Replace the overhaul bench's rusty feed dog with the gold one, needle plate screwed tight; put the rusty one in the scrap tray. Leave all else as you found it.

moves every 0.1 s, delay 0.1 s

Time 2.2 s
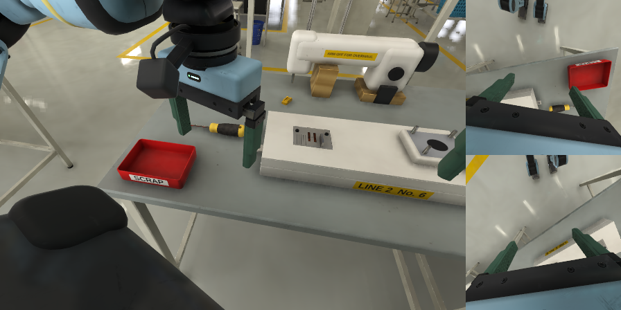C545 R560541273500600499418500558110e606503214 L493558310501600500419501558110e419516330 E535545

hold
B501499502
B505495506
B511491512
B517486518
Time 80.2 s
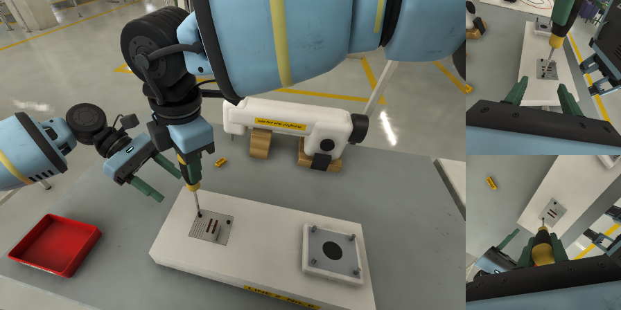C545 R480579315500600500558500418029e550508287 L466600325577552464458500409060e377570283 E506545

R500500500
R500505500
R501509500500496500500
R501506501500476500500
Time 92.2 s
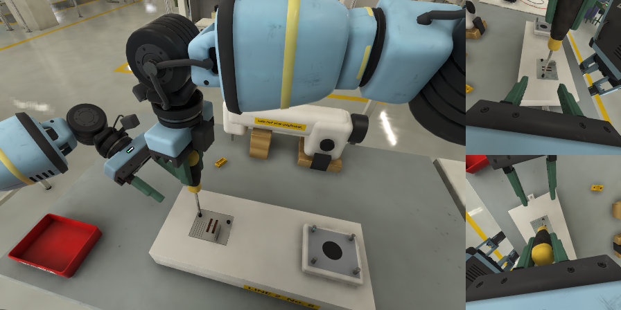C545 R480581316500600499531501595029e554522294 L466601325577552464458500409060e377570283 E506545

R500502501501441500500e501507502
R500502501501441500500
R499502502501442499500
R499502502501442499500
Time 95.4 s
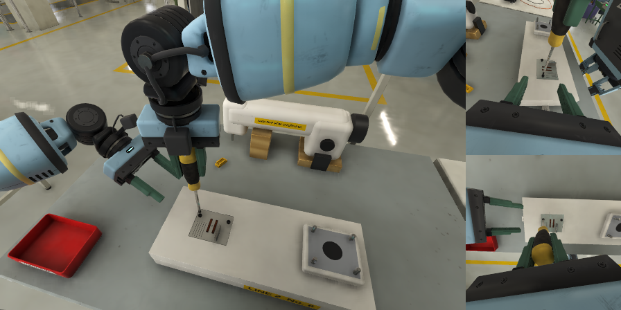C545 R480579315500600500599500490029e552513290 L466600325577552464458500409060e377570283 E506545

R499499500500559501500
R500500500500554500500
R500500500500533500500
R500499501500512500500
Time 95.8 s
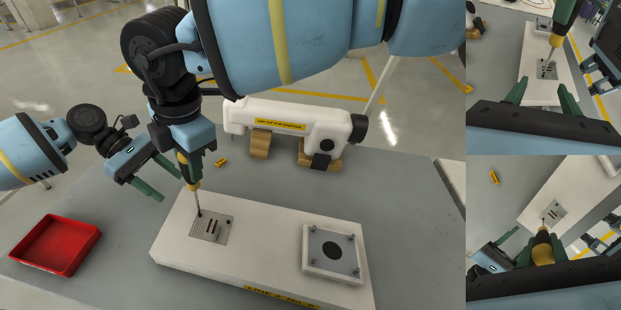C545 R480579316500600500561500421029e549506286 L466601325577552464458500409060e377570283 E506545

R500500500
hold
hold
R500505499
R501509499500496500500
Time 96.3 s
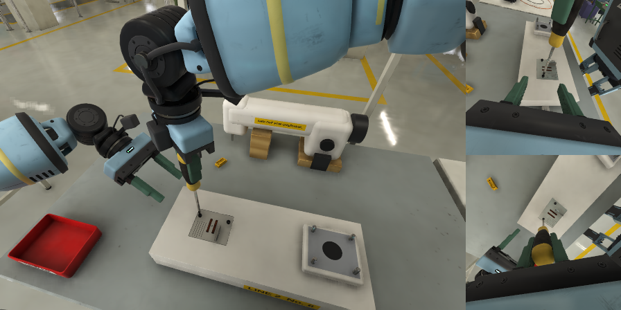C545 R480579315500600500557500418029e549506286 L466601325577552464458500409060e377570283 E506545

R501507500500476500500
R501502500500454500500
R501502500500444500500
R501502501500441500500
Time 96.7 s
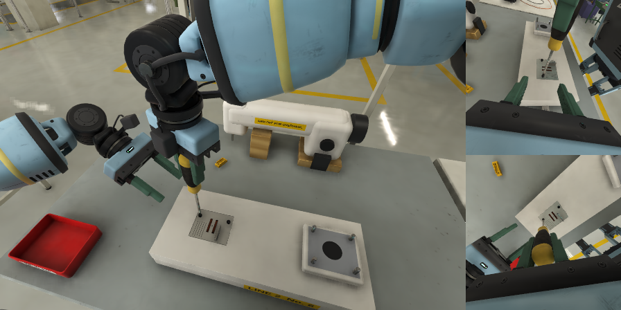C545 R480581315500600500582500443029e551509288 L466601325577552464458500409060e377570283 E506545

R501502501500441499500
R501502501500441500500
R501502501500441500500
R501502501500442500500
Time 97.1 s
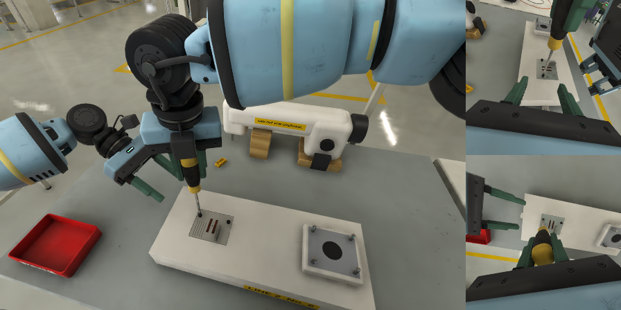C545 R480581315500600500596500527029e553516291 L466601325577552464458500409060e377570283 E506545

R500502501501442500500e503510504
R500502501501441500500
R500502501501441500500
R500502501500441500500
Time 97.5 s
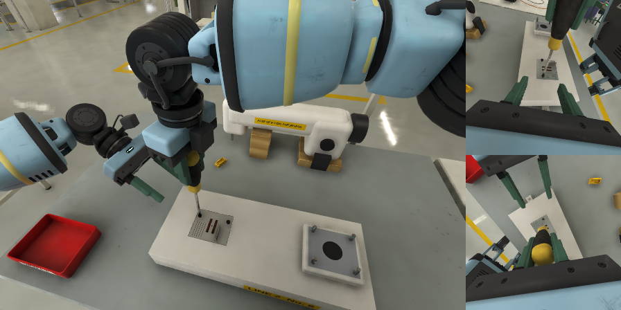C545 R480580315500600500541500591029e554520293 L466600324577552464458500409060e376570283 E506545

R500502502500441500500
R499502501500441500500
R499502501500441500500
R499502500500441500500e499508502
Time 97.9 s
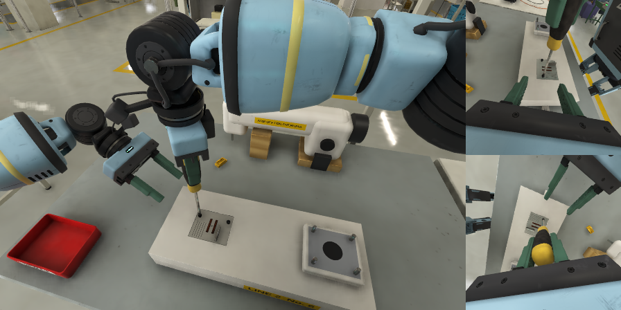C545 R480580316500600499456501590029e555525295 L466600324577552464458500409060e376569283 E506545

R500502500500441500500
R500502500500441500500
R500502500500442500500
R499502500500441499500
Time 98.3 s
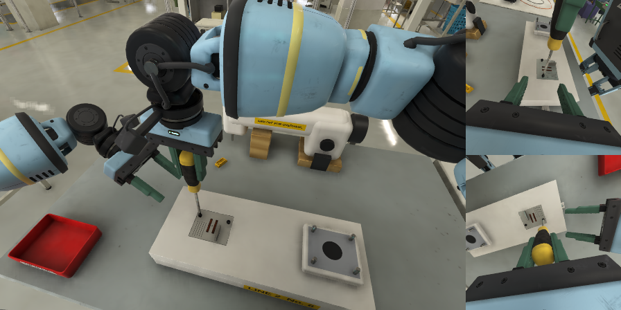C545 R480581316500600500403500523029e555529296 L466601325577552464458500409060e377570283 E506545

R499502500500441499500
R500502499500441500500
R500502499500441500500
R500501499500446500500
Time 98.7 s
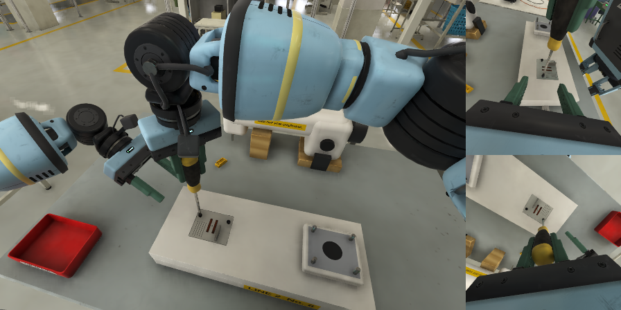C545 R480580316500600500421500439029e555532296 L466601325577552464458500409060e377570283 E506545

R500495500500466499500
R501488500500490499500
R501478500500509500500
R505472499500521501500e504480496 L501500499501500500512
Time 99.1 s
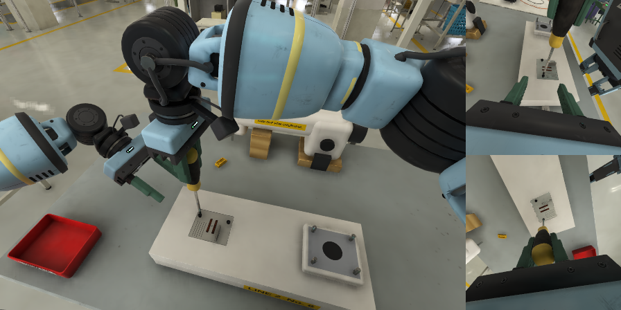C545 R480578315500600500461500408029e554533296 L466601325577552464458500409060e377570283 E506545

R522474497500526500500 L505501496507504502500
R540481495500527500500 L510502492514510505533
R552486494499527500500 L516503489521515508500
R557488493499525500500 L519502487527519510540
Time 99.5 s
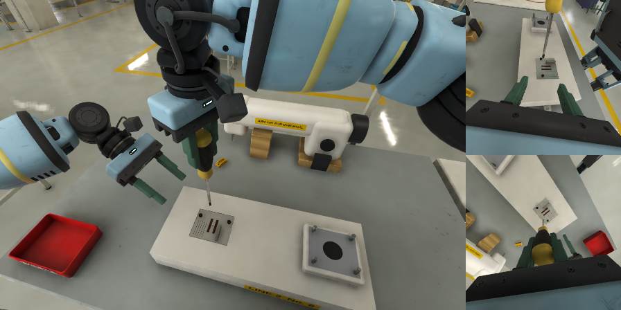C545 R489568314500600500431500428029e564526295 L468601323573559465451509413060e378569284 E506545

R558491491500522500500 L520504485528522511528e513488516
R558493491500519500500e555496484 L520505485526524512515
R558496492499516500500e554498480 L520506485525526513500
R559498492499513500500 L520508485523527514500
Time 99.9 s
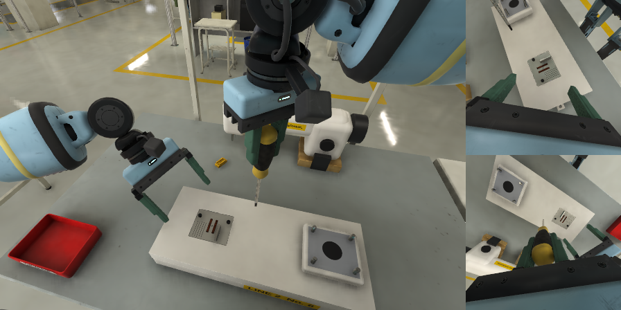C545 R514564311500600500411500455029e587523290 L477603317551582474424529442104e383564291 E506545

R559499492500511499500 L519509486520528515500
R555500492500510499500 L519511486518529516500
R543500494500508500500 L518511486516529516500
R530500496499506500500e523502482 L517510487513528516500e544489521
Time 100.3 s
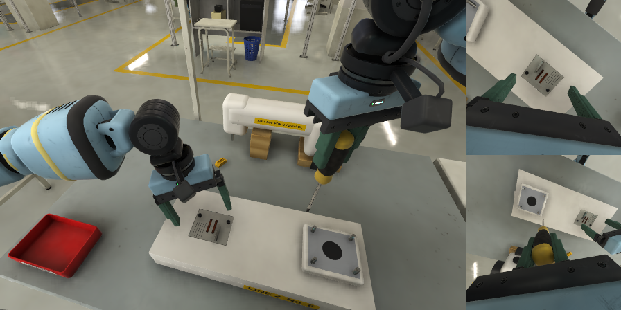C545 R539563307500600500404500472029e609526279 L485607310523597487403521489104e398561301 E506545

R515500498 L513508491510522513500
L509506494507514508500
L504503497503507504500
hold
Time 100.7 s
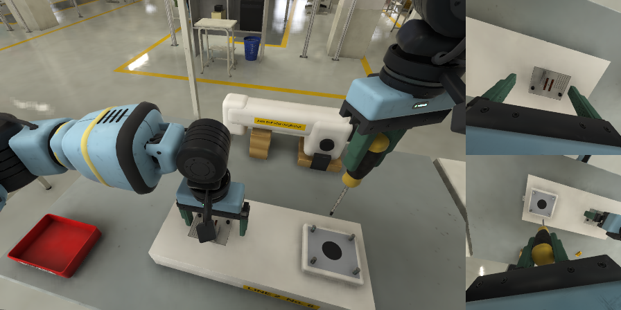C545 R547563306500600499403500478029e615526274 L491611305501600499403501523104e413557308 E506545

hold
hold
L500505500500500500460
L500509501500500500460
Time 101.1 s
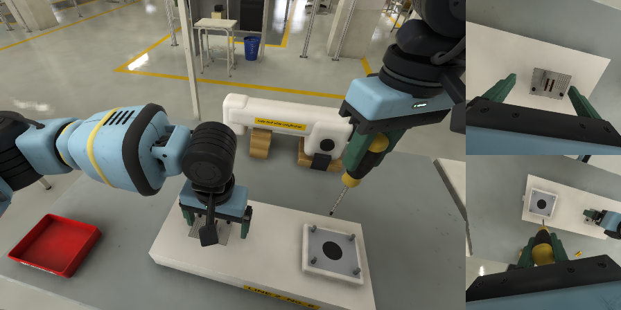C545 R547563306500600499403500477029e615526274 L492611305500600500403500525104e414557308 E506545

L500510501499500500460
L500510500499500499460
L500510500500500499460
L500509500500500500460
